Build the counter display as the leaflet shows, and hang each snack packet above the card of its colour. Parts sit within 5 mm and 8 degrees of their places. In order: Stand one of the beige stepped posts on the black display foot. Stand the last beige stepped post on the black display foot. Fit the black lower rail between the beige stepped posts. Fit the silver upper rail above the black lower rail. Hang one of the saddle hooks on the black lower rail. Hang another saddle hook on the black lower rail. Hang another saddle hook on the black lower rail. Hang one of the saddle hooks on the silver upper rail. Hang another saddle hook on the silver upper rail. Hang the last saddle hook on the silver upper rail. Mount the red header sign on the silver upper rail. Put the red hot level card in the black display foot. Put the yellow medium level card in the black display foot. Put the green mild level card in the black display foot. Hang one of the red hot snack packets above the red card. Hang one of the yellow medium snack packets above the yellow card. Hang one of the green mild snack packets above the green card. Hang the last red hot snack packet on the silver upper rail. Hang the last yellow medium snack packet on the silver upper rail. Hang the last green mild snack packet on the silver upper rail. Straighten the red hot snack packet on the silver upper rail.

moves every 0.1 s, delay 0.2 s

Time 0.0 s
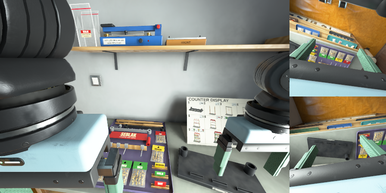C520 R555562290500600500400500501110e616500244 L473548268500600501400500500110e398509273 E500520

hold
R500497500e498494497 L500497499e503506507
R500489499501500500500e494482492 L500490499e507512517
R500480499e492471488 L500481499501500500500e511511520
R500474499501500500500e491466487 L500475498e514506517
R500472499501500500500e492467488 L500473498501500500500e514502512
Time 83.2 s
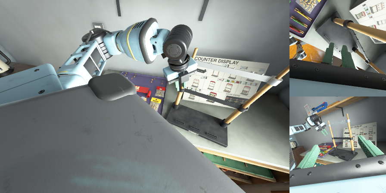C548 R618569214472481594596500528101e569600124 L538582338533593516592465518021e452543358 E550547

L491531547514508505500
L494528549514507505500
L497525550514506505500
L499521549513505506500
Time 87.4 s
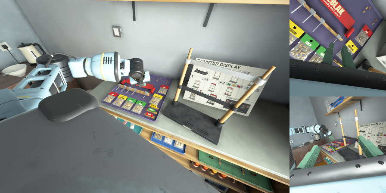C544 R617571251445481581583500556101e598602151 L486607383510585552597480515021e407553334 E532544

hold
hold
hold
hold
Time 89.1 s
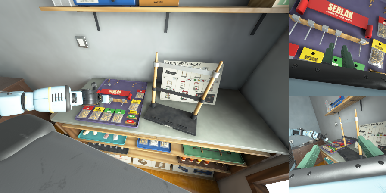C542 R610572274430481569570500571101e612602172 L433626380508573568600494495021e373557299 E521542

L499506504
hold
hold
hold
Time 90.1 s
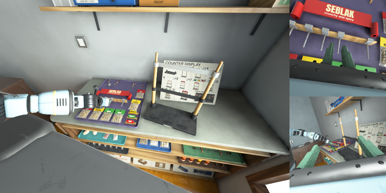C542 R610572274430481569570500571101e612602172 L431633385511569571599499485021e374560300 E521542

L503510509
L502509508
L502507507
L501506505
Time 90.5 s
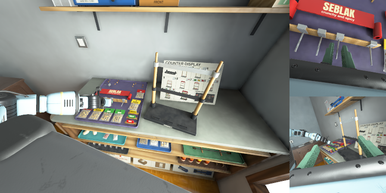C542 R610572274430481569570500571101e611602172 L433638389512568572599499485021e378563303 E521542

L500504503
hold
L500500501
L500500501500500500479
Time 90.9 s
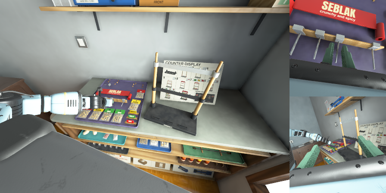C542 R610572274430481569570500571101e611602172 L434640391512568572599499485021e380564305 E521542

L500500500
hold
hold
hold
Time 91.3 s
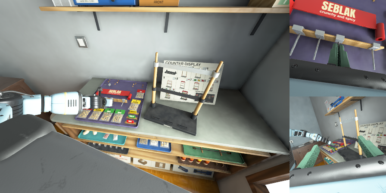C542 R610572274430481569570500571101e611602172 L434640391512568572599499485003e380564305 E521542

hold
L500495500
L500490500
L500483500
L501478499
L506474494500501500500
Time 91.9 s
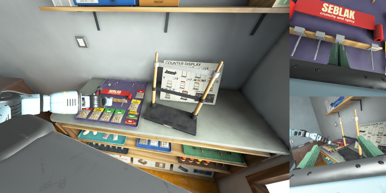C542 R610572274430481569570500571101e611602172 L433638391512568572599499485003e380563305 E521542

L512474486
L521475479500502500500e495489497
L530476474500502500500
L536478472499502500500
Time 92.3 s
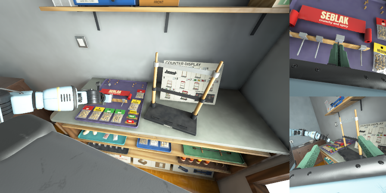C542 R610572274430481569570500571101e612602172 L436628388512568572599499484003e377559302 E521542

L539479473499503500500
L542480475
L544482477500502500500
L546483479500502500500
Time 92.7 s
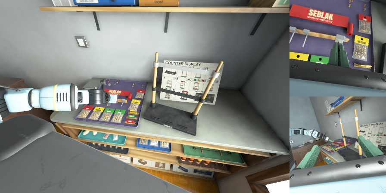C542 R610572274430481569570500571101e611602172 L449619377515569571598499481003e378557304 E521542

L547483480499503500500e528499523
L547484481e532497524
L547484482500502500500
L548485482500502500500
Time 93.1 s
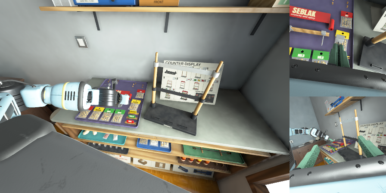C542 R610572274430481569570500571101e612602172 L471610366517569570597499477003e387557313 E521542

L549486484499502500500
L549486485499502500500
L549486486500502500500
L550487487500502500500e549495514
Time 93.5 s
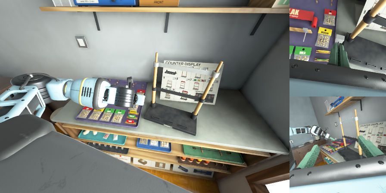C542 R610572274430481569570500571101e612602172 L492603359519570569597499474003e405557323 E521542

L551488488500502499500e550494511
L551489489500503500500
L550490490500503500500
L551490492499502500500
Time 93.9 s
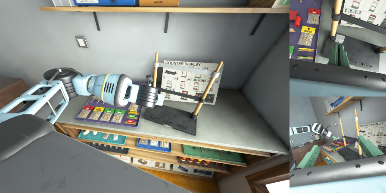C542 R610572274430481569570500571101e611602172 L514598353521570568596499471003e427556329 E521542

L552491494499502500500
L552493496500503500500
L551495500500503499500
L549497504500503499500
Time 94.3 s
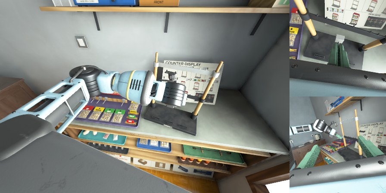C542 R610572274430481569570500571101e612602172 L536593349523571567595499468003e449554329 E521542

L544500508500504500500
L533502508
L521502507500502499500
L510501505
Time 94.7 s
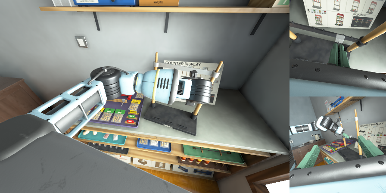C542 R610572274430481569570500571101e611602172 L558592351526571565593499464003e467553325 E521542

hold
hold
hold
L499503500
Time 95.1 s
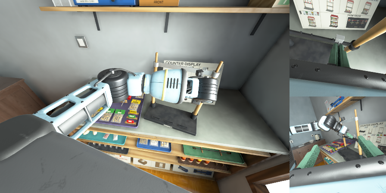C542 R610572274430481569570500571101e612602172 L564592353528571565593498462003e472554323 E521542

L498506501501500501500
L499506501
L500505500
L500503500
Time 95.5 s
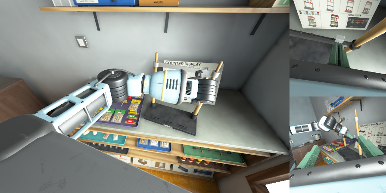C542 R610572274430481569570500571101e611602172 L563594353527571565593499462003e472554323 E521542

L500502502
L501501503
L501501502
L501501501
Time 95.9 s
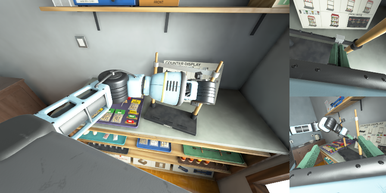C542 R610572274430481569570500571101e611602172 L563595353527571565593500462003e472555323 E521542

L500503500
L500506499
L499508499
L500508499
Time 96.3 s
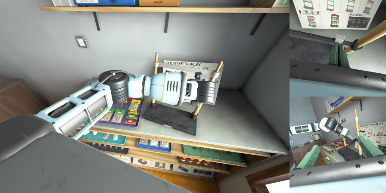C542 R610572274430481569570500571101e611602172 L563596354527571565593500462003e472556323 E521542

L500507499
L500504499
hold
hold
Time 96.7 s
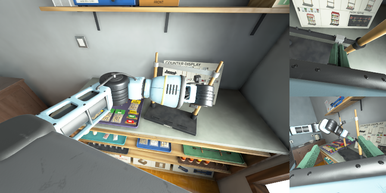C542 R610572274430481569570500571101e611602172 L563599354527571565593500462003e472557322 E521542

L500501500499500500514
hold
hold
hold
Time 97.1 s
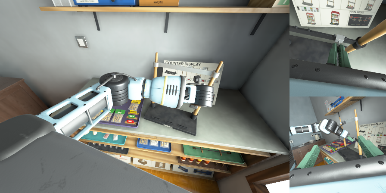C542 R610572274430481569570500571101e612602172 L563600354527571565593499462007e472558322 E521542

L500499500
L499496498
L497493494
L494488490
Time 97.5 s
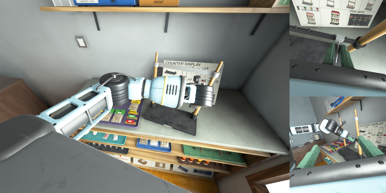C542 R610572274430481569570500571101e611602172 L563600353527571565593499462017e472558322 E521542

L489485487501499500500
L478488489501498500500
L468494494500497500500
L457500501500497500500e465497512
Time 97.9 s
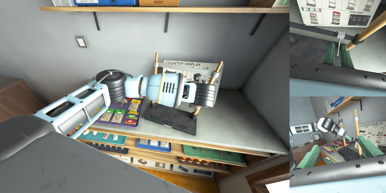C542 R610572274430481569570500571101e611602172 L560595349527571565593499463017e470555324 E521542

L450507506500497500500e457499511
L447512510500496500500
L447513512500496500500
L448516513500497501500
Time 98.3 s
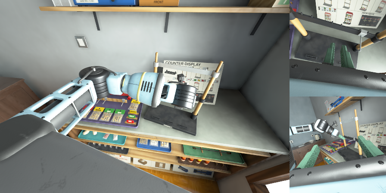C542 R610572274430481569570500571101e612602172 L540595349524570567594499467017e455554328 E521542

L450516513501497501500
L450517514
L450518514500498500503
L450518515500497500500
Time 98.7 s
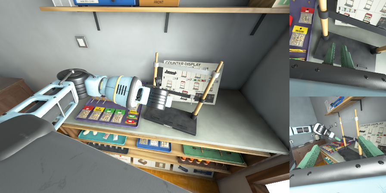C542 R610572274430481569570500571101e611602172 L517602355521570569596500472017e433557330 E521542

L451518516500497500500
L451520516500497500500
L452520517
L452520517500498500500
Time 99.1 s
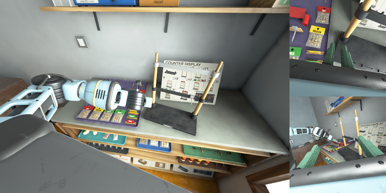C542 R610572274430481569570500571101e611602172 L495610362518570569597499475017e412560325 E521542

L452521518500497500500
L454523519501497501500e471499483
L455523520501497501500
L458523520500497500500
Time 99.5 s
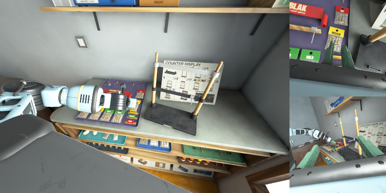C542 R610572274430481569570500571101e612602172 L477618368516570570598499478020e395562317 E521542

L462522520500497500500
L473517516501497500500
L483512511
L492506505500499500500
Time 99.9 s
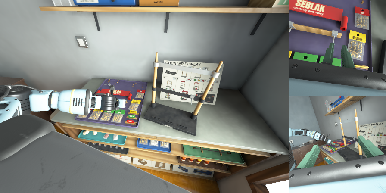C542 R610572274430481569570500571101e612602172 L457629378512569571599500484020e386562311 E521542

hold
L500500500
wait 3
L503502502
L505505504
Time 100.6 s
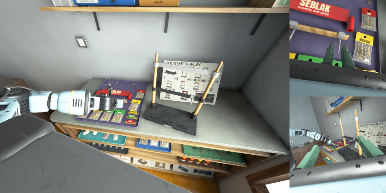C542 R610572274430481569570500571101e611602172 L454631380511569572599500485020e385563310 E521542

L506510506501500499500
L506513508
L504513509
L502511510
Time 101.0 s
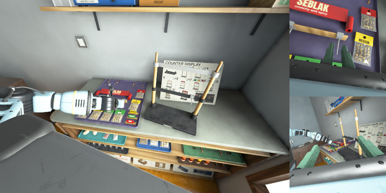C542 R610572274430481569570500571101e611602172 L456633382512568572599499485020e387564311 E521542

L501510509
L501508507
L501506505
L500503503
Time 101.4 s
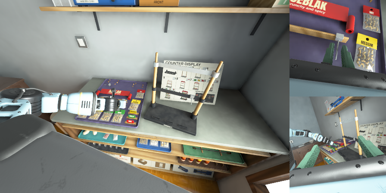C542 R610572274430481569570500571101e611602172 L457639386512568572599499485020e391567313 E521542

L500502502
hold
hold
L501500499500500500480
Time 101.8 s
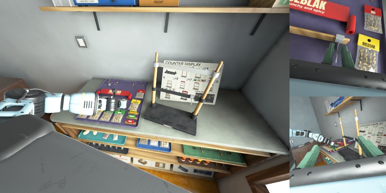C542 R610572274430481569570500571101e611602172 L457640388512568572599499485020e392568314 E521542

hold
L500500500
hold
hold
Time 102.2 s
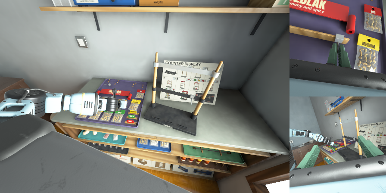C542 R610572274430481569570500571101e611602172 L457640388512568572599499485004e392568314 E521542

hold
L500495500
L500490500
L500482500
L501476498
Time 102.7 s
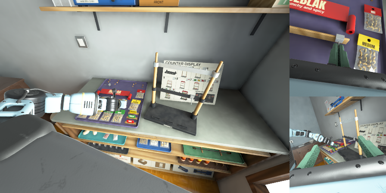C542 R610572274430481569570500571101e611602172 L457640388512568572599499485003e392568314 E521542

L505472492
L511471484500501500500e495486499
L519470476500503500500
L527470470500503500500
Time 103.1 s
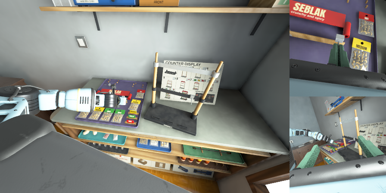C542 R610572274430481569570500571101e612602172 L458630386512568572599499485003e390564313 E521542

L534473469500503500500
L539473472500503500500
L542474475500503500500
L544475477500503500500
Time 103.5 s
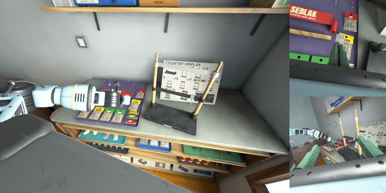C542 R610572275430481569570500571101e612603172 L469617374515568572598499480003e390560314 E521542

L546476479500503500500e535493520
L547478481500503500500e540491520
L548479483500503500500
L550479486500503500500
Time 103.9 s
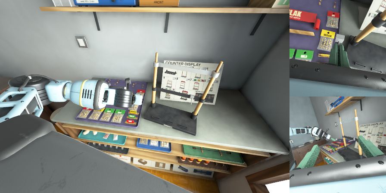C542 R610572274430481569570500571101e612602172 L488606363518568571597499476003e403558322 E521542

L551481489500503500500
L552483491500503500500
L553485495500504500500
L553488500500504500500
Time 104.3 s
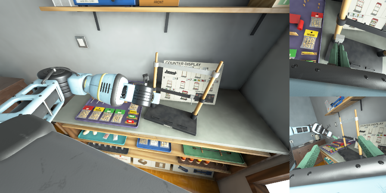C542 R610572274430481569570500571101e612602172 L510597357521568570596500472003e423555329 E521542

L550492506500504500500
L545496511500504500500
L533500512500504499500
L520502510
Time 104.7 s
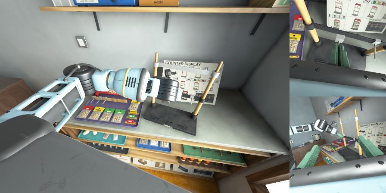C542 R610572274430481569570500571101e611602172 L530592356524568569594500467003e444553330 E521542

L509501506
L502500502501501500500
hold
L499501501500500500500
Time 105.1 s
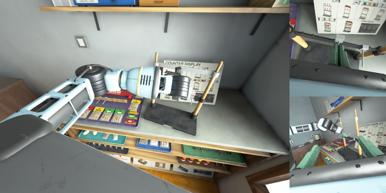C542 R610572274430481569570500571101e611602172 L543592361527568568593500463003e452553329 E521542

hold
L500504500498500501500
L499507499496499502500
L500507499497499502500
